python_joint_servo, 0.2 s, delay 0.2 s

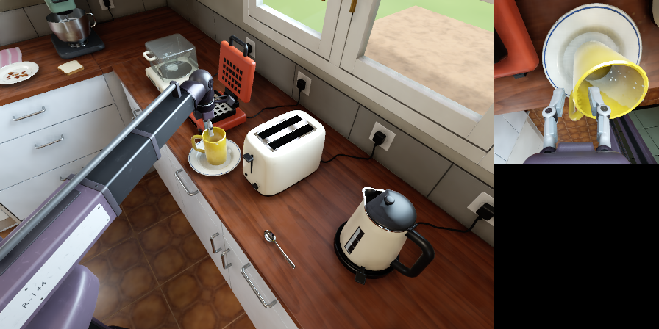R joints -78 150 171 -2 -92 41, 221 777 118, 3 -3 -100, 60 -80 4, 30. Torso joints 723. Camera 508 31 815, -13 65 -75, 98 18 -1
arm.servo_j([-1.361, 0.150, 0.171, -0.032, -1.599, 0.712])
arm.gripper.move(0.030)
torso.move(0.723)

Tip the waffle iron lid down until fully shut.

arm.servo_j([-1.360, 0.150, 0.171, -0.032, -1.599, 0.711])
torso.move(0.771)
